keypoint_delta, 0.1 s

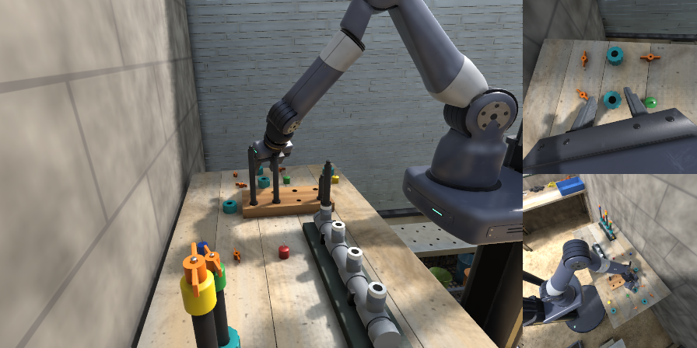R -6 343 843, -27 83 49, 87 0 49, 52. Base. Camera 401, -1 39 92, 100 4 0

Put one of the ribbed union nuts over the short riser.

R500501500500499500501499499
